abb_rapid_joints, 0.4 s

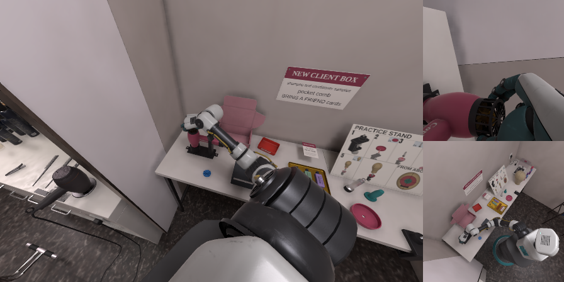R joints 14 37 100 44 -62 -58, 551 -413 197, 46 -37 -80, 63 78 0, 52, tips 15 12 124, 24 80 125, 6 79 125, -10 40 62, -21 39 56. Torso joints 455. Base. Head -45 47. Camera 48 -62 738, 48 -48 -73, -71 -71 0
MoveAbsJ [14.3,36.6,99.9,44.3,-62.3,-57.7], vmax, fine, tool0;
g_MoveTo 52.4;
Set_thumb [14.9,12.2,124.4];
Set_index [23.7,79.9,125.3];
Set_middle [5.8,79.3,125.0];
Set_ring [-9.8,39.9,62.1];
Set_little [-20.7,39.2,55.9];
Set_torso [455.4];
Set_base [0.0,0.0,0.0];
Set_head [-45.1,46.8];

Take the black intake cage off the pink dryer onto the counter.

MoveAbsJ [14.9,36.5,99.4,44.4,-62.5,-58.0], vmax, fine, tool0;
g_MoveTo 37.6;
Set_thumb [18.0,45.0,117.2];
Set_index [22.4,62.3,122.2];
Set_middle [5.4,62.8,120.8];
Set_ring [-9.6,40.7,57.1];
Set_little [-20.6,39.3,52.4];
Set_base [0.1,0.0,0.0];
Set_head [-45.0,46.7];
